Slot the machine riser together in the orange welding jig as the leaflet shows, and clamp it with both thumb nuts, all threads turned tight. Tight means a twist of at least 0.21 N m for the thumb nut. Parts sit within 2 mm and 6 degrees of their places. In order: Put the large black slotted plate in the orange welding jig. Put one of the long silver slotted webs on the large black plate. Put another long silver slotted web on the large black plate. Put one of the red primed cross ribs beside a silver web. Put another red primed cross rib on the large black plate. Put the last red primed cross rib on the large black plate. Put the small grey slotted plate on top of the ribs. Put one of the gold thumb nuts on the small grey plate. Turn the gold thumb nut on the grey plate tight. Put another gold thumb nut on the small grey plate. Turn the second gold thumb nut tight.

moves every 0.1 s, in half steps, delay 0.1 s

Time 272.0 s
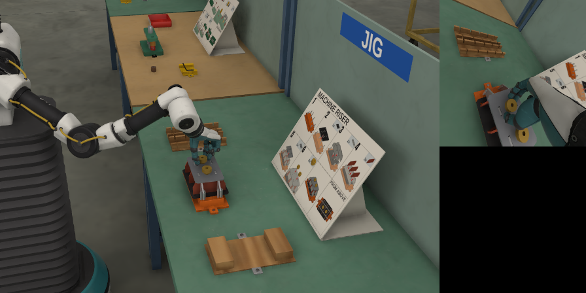C530 R491714607499600499549501587031t515524624i524570626m506570625r490541566l479539559e407690600

R496494502502456499500
R496494502500458500500
R496496502500458500500
R495496503500468500500
R495494503500484500500
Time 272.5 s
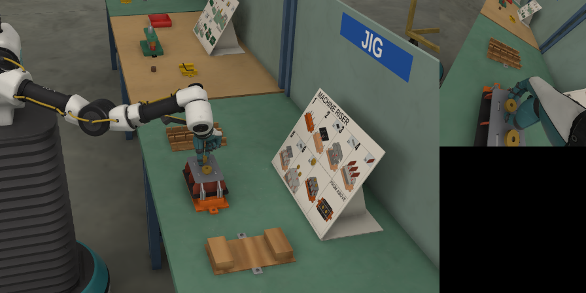C530 R491714607499600501515500599031t515524624i524570626m506570625r490541566l479539559e415673606

R494496501
hold
hold
R496496502500504500500t500505500i500495500m500495500
R496496502500510500500
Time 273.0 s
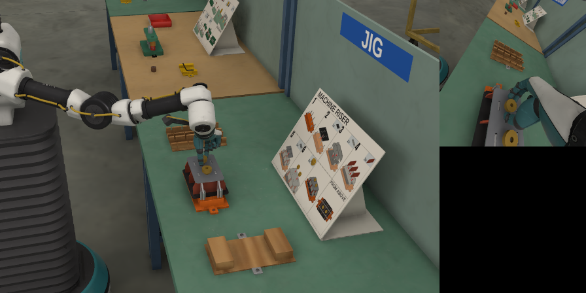C530 R491714607499600500514500599031t515524624i524570626m506570625r490541566l479539559e416672606

R495496503499526498500t500502500i500499500m500499500
R494496501499540498500t500506499i499498499m500499499r500500499
R494496501500546500500t501511497i499495498m500496498r500500497l500500497
R495496503501548502500t502514496i499493498m500494497
R496496502500558500500t502508498i500495499m500496498r500500497
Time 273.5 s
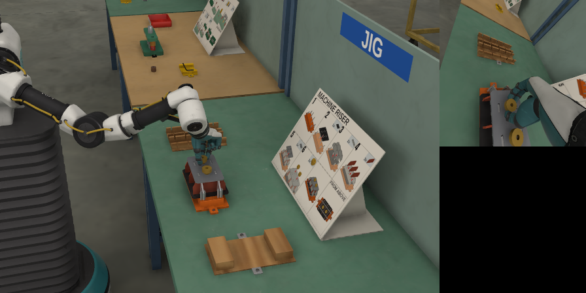C530 R490714607499600500545500589023t514528624i524567625m506566625r490541564l479539557e408688600

R496496502500580500500t503509498i499495499m500495499r500500497l501501498
R496496502500598500500l501501498
R496496502500606500500i499494499r500500497l501501498
R497498504498610501500t502511498m499494498l500500498
R497498504498612501500t502512497i499492498m499493497r500501497l500500498
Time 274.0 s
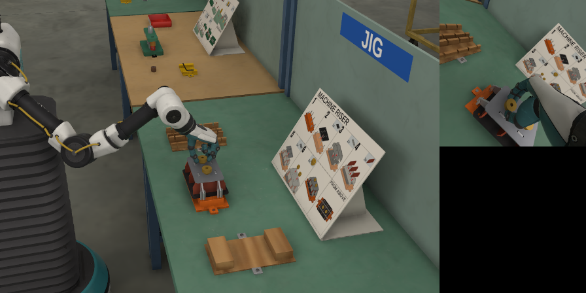C530 R490714607500600500596500528023t515528624i524566625m506566625r490540560l479540554e398704601

R497498504498614501500t502513497l500500498
R498498501498612501500t504512497i499494498m500494498r500501498l500501498
R496496502498612501500r500501498
R496496502496614502500t507511498i499495499m500496499l500501499
R498498501497614504500t507510498r500501499
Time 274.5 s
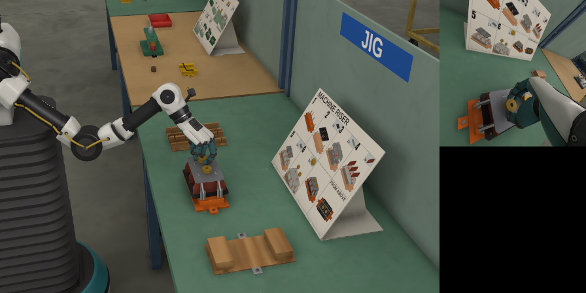C530 R490714607500600501576500435022t512528624i524566625m506565625r490542557l478541551e402706623

R497496504499612503500t508510498r499501499
R500496504498606501500t510509498i499496499m500499500
R501496506496588502500t510506499m500501500
R503496505498576501500t509505499i499498499
R501496502500566500500t507504499r500500501l500500501
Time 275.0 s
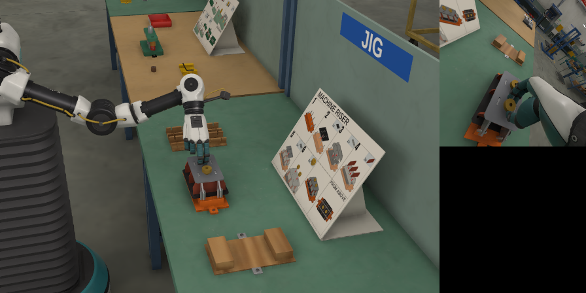C530 R490714607500600500502500400023t513528624i524566625m506565625r489543556l478542551e412688634

R496496502501542502500t505505499m500498499r500500502l501499502
R494496501500518500500t505507499m500496499
R495496503500504500500t505510498i499496499m500495498l501500500
Rt504512497i499495499m500494498r500500499
R496496502t503514497m500494498l500501498
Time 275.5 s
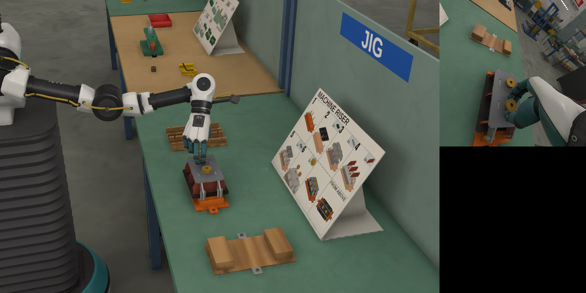C530 R490714607500600500483500402024t516527624i523566625m506566625r490542558l479541553e415680635

R496496502500498500500t502507499i500497500m500496499l500500499
R496496500500494500500t500501500i500499500m500499500r500500501l500500501
R496496500500480500500t500497500i500502500m500502500
R496496502500456500500t500497500i500503500m500503500
R496498502500436500500
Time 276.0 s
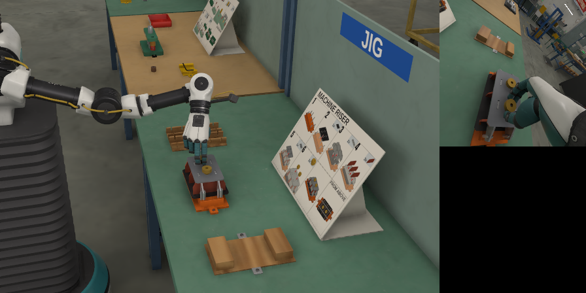C530 R490714607500600500498500400028t516525625i524568625m506567625r490542558l478541553e413686635

R498496501500422500500
R497496499500408500500t500499500m500501500r500500502l501499502
R497496499502394499500m500501500r500500503l501498503
R496496500502388499500t499500500i500501500r500498506l500500503
R496494502501386497500l500500503
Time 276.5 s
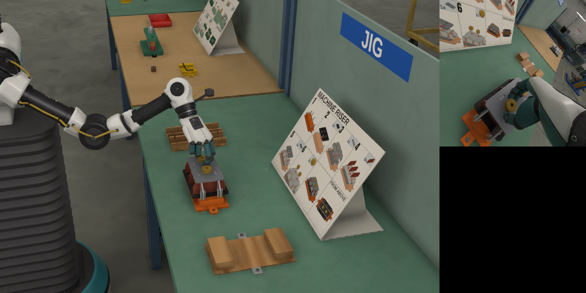C530 R490714607499600500565501424031t516523625i524569625m506569625r490542561l479540555e404702628

R498496501499384498500
R498496501502386499500r500500502l500500502
R498496501503388501500l500500501
R498496501503386501500r500500501
R498494501502384499500l500499501
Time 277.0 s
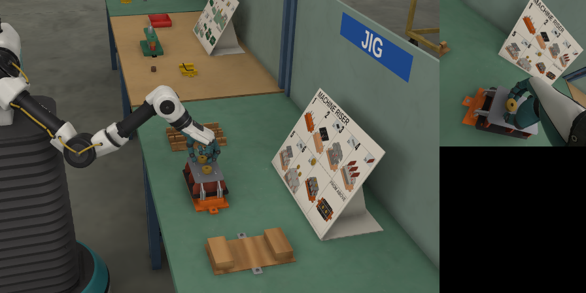C530 R490715607499600499599501515031t515524625i524570625m506570625r490541565l478540558e398707607

R498492501504404498500
R496494502504444498500
R496496502503480501500l501500501
Rl501500501
hold
